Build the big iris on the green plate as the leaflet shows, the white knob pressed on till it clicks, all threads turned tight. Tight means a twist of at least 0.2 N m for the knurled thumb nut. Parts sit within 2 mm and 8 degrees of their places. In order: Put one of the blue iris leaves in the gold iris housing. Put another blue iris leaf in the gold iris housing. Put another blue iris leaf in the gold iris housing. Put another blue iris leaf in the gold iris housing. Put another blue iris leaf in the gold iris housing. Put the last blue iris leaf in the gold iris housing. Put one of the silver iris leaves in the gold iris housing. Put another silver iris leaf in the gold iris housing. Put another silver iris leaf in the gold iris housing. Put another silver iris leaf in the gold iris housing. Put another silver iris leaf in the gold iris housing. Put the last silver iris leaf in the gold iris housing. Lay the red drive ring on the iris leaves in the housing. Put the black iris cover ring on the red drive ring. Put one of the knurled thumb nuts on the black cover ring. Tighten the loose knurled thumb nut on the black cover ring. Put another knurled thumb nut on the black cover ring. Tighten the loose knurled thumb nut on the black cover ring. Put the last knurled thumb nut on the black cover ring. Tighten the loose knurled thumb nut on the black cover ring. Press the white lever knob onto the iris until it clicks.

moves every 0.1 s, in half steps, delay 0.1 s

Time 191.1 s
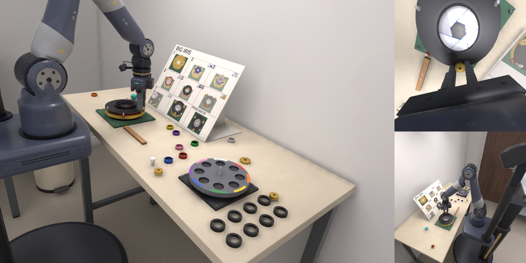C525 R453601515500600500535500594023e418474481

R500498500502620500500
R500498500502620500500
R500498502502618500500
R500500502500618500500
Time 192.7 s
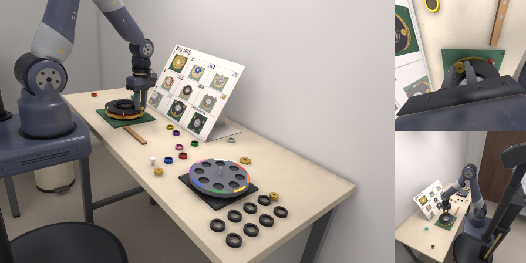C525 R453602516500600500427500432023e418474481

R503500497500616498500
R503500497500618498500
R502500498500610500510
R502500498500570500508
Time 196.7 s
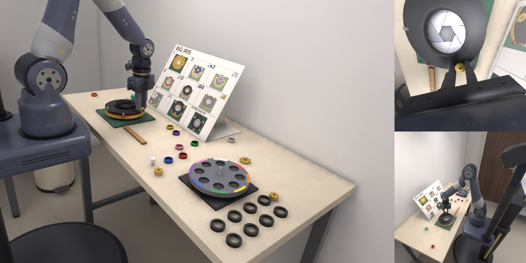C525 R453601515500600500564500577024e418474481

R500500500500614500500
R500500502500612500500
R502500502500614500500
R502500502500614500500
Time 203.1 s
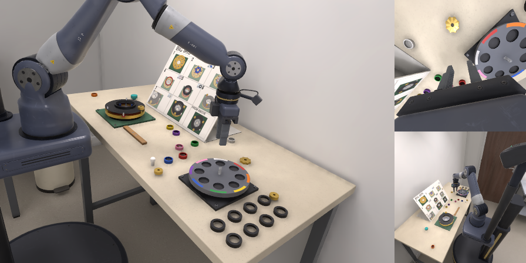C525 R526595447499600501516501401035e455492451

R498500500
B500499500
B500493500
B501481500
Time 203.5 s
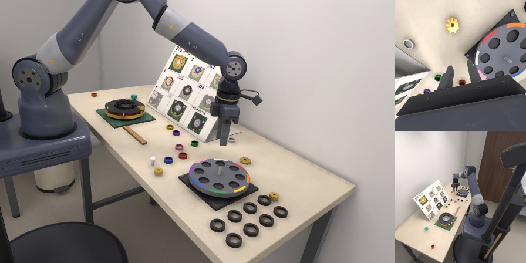C525 R526595447500600501516501401035e455492450

B501467500
B501455500
B502447500
B502442500
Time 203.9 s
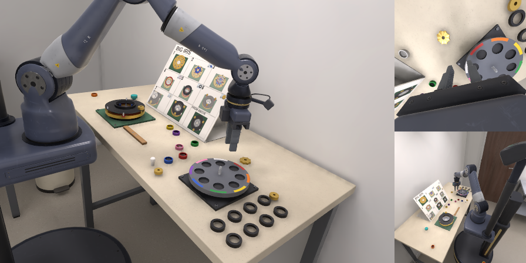C525 R536595435500600500516500401035e467492436

B502441500
B502441500
B501447500
B501455500
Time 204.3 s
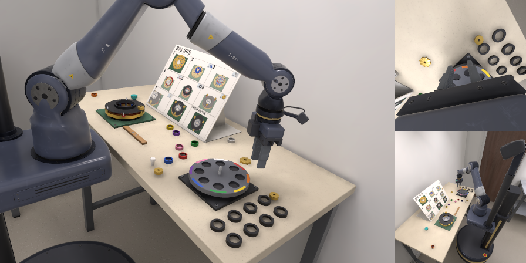C525 R553596414500600501516501401035e483492416

B501465500
B501477500
hold
hold
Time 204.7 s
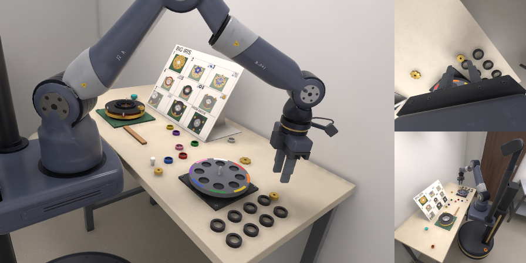C525 R561596403499600501516501401035e489492408

hold
hold
hold
hold
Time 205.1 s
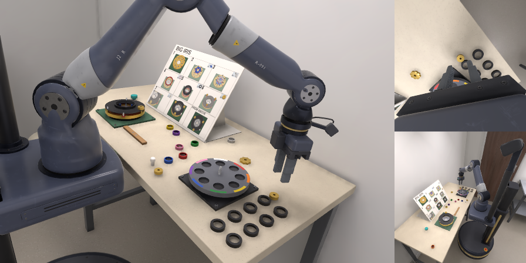C525 R561596404500600501516501401035e489492408

hold
R498506498
R500512498
R500520498
R498528498
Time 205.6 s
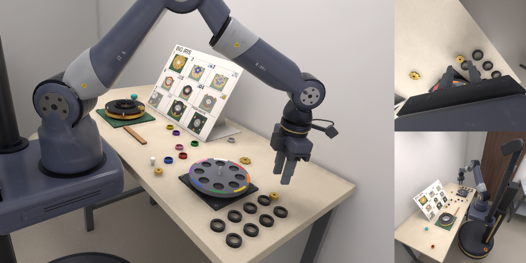C525 R561597404500600501516501401035e490494408

R498526498
R498518498
R498510500
hold
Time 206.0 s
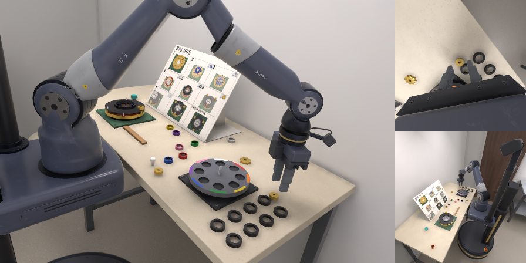C525 R561603404500600501516501401035e492495407

hold
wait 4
R496498501
hold
hold
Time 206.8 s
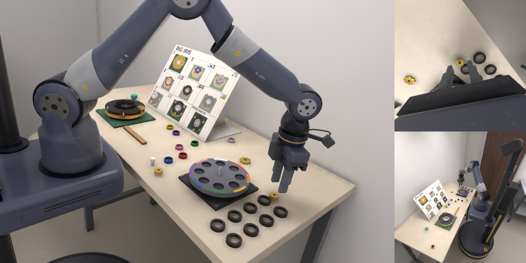C525 R560603404500600501516501401035e492495407

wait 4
R496512501
R495528503
R495536503
R496534501
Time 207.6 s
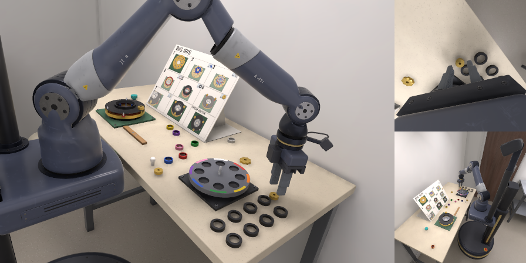C525 R560607404500600501516501401035e494497408

R496528501
R496518501
hold
hold
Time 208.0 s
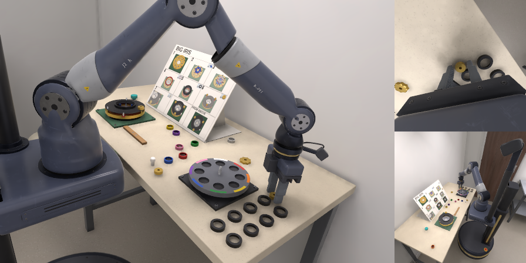C525 R559612404500600501516501401035e496499407

R500498498498498500465
hold
R498500500500500500500
hold
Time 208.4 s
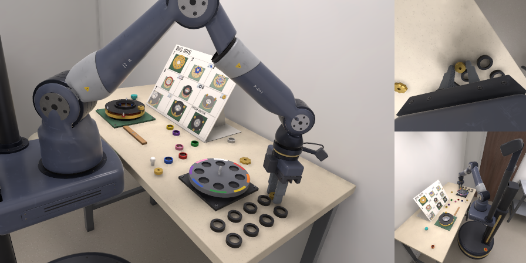C525 R560612404499600500517500401024e496499408

hold
hold
R498486500
R498468500
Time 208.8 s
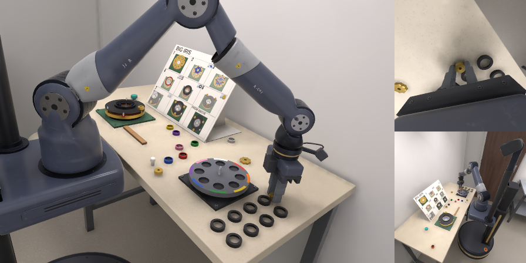C525 R559612404499600500516500401024e495499408

R495446505500496498500
R488432513500490498500
R471434529500474500500
R455446546500458502500
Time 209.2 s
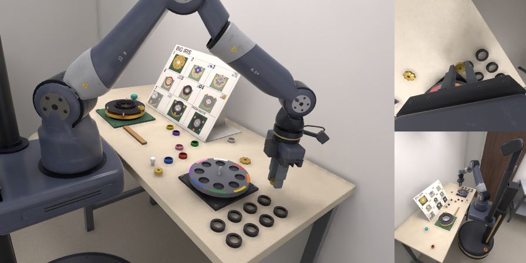C525 R557599408500600500526500403024e488491410

R437466569500442502500
R423486582502432500500
R416496585502426500500
R414496588500422500500
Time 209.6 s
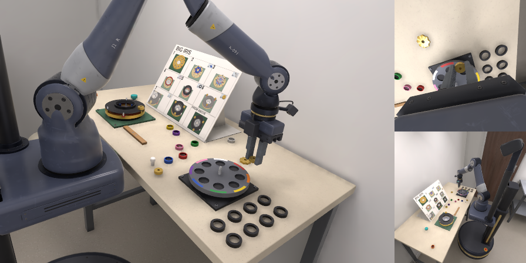C525 R541594424500600500569500428024e476482417

R417496589500424502500
R415498592502422502500
R416498587502424502500
R414498588500422500500
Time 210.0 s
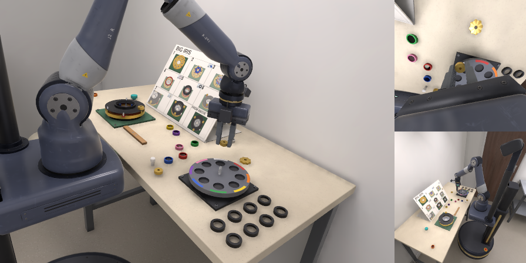C525 R522594444500600500598500479024e465476425

R417498589502422500500
R417498589502424502500
R415498590500424502500
R415498590500422502500
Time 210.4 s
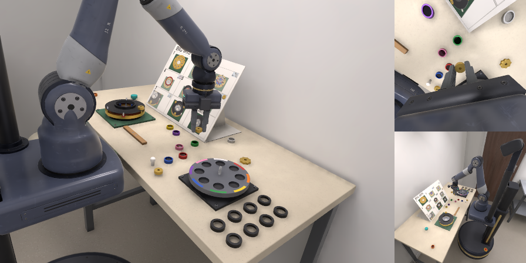C525 R503594464500600500593500537024e455474432

R417498589502422502500
R419496589502424500500
R417496589502424500500
R417498591502424502500
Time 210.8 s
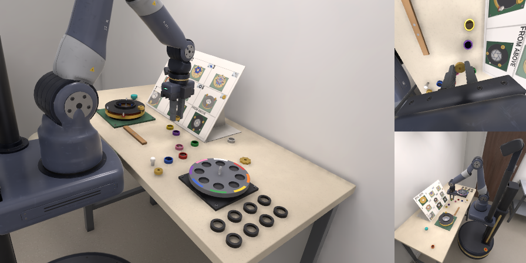C525 R484593483501600500556500583024e448473438

R419498591500424502500
R419498589500424502500
R417498591502424502500
R417498591502422502500
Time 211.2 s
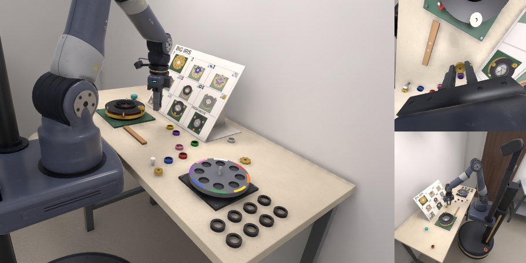C525 R466593503500600500501500600024e442475448

R417498591500422500500
R417498591500424500500
R417498591502424502500
R419498589502424502500
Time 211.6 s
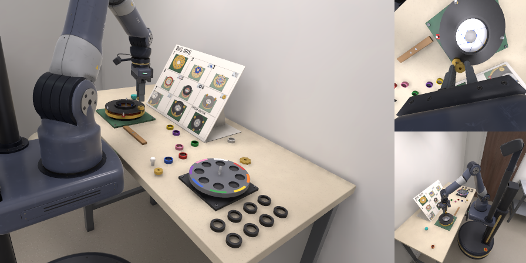C525 R447593523501600500444500583024e435480459

R427498581500432502500
R439498568500442502500
R457498548502458500500
R473498528502474500500
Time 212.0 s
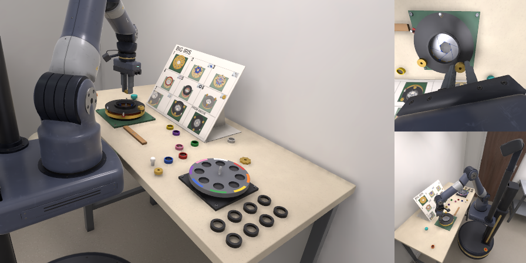C525 R433593538501600500414500551024e430486468

R488498513
hold
hold
R502498498500500500500
hold
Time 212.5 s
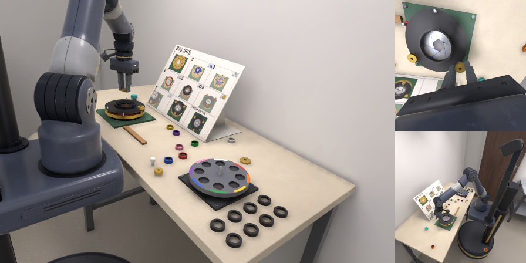C525 R431593539500600501412500547024e429486469

hold
hold
hold
R501498496
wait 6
R504506501
R509516502
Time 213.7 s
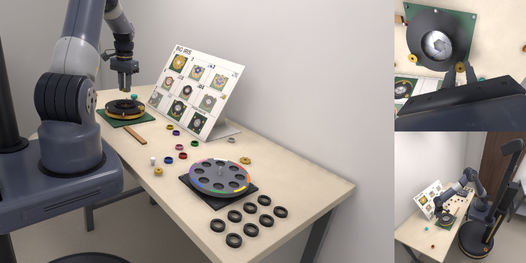C525 R432593539500600501412500547024e429487469

R509522502
R504524501502500500500
R502520500
R502510500
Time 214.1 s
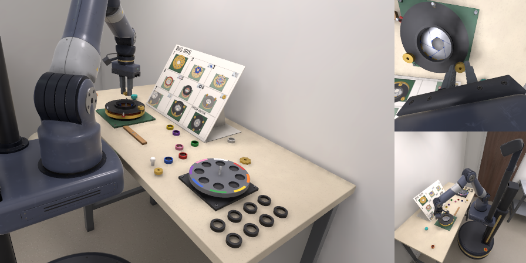C525 R433598540500600501412500547024e430489472

R502506498
R500504498
R500504498
R500504498
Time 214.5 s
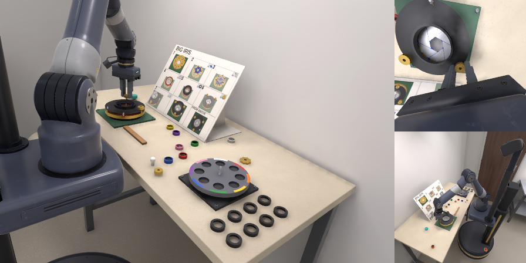C525 R433600540501600501412500547024e430489473

R500504498
R500502498500508500500
R502502498500550500500
R502502498500594502500
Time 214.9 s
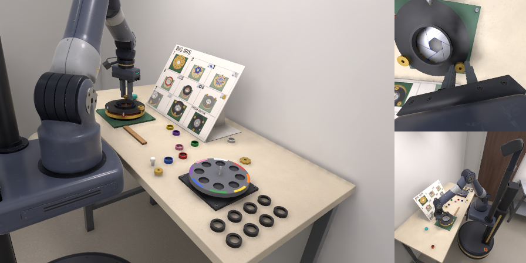C525 R433600540500600501415500553024e430490473

R502502498500614502500
R502502498500618500500
R502502498500618500500
R500502498502620502500
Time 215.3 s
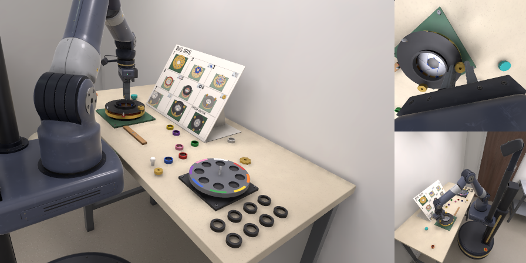C525 R433600540501600501483499599024e430490473

R502502498502620502500
R502502498500620502500
R502502498500620500500
R502502498500620500500
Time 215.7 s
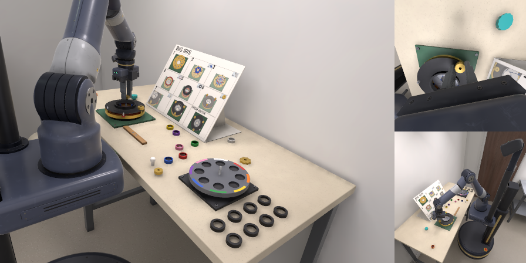C525 R433600540500600501567499574024e430490473

R502502498500618502500
R502502498502620500500
R502502498502620500500
R502502498500620502500
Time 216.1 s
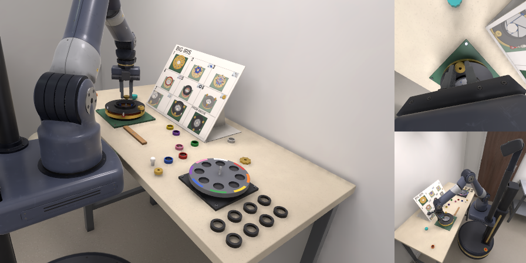C525 R433601540501600501600499493024e430490473

R502502498500620502500
R502502498500620502500
R502502498502620502500
R502502498502620502500
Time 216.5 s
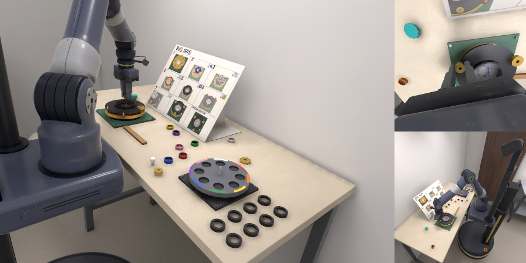C525 R433601540500600501557500418024e430490473

R502502498500620502500
R502502498500620500500
R502502498502618500500
R502502498502618500500
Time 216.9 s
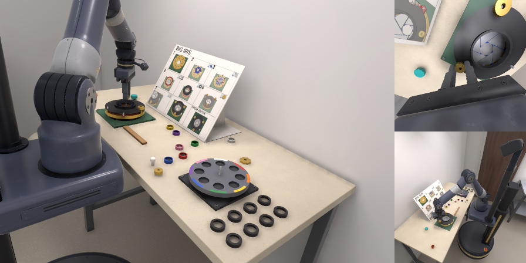C525 R433601540500600501471501404024e430490473

R502502498500618502500
R502502498502612502500
R502502498502570500500
R502502498500526500500
